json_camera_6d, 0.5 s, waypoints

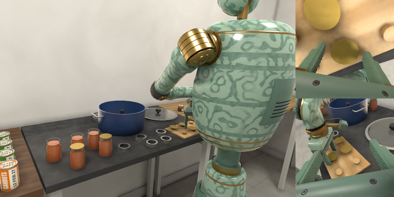R 388 -12 1307, -94 29 -18, -26 -26 93, 90. L 261 164 1228, -6 97 25, 100 6 2, 70. Base. Camera 479, 6 -97 -25
{"right": {"position": [0.388, -0.012, 1.307], "rotation": [-0.226, -0.921, -0.318, -0.260, -0.257, 0.931], "gripper": 0.090}, "left": {"position": [0.261, 0.164, 1.228], "rotation": [-0.004, -0.246, 0.969, 0.998, 0.056, 0.018], "gripper": 0.070}, "base": [0.000, 0.000, 0.000]}

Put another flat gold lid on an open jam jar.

{"right": {"position": [0.388, -0.012, 1.307], "rotation": [-0.226, -0.921, -0.318, -0.260, -0.258, 0.931], "gripper": 0.090}, "left": {"position": [0.260, 0.167, 1.229], "rotation": [-0.003, -0.248, 0.969, 0.998, 0.055, 0.018], "gripper": 0.070}, "base": [0.000, 0.000, 0.000]}
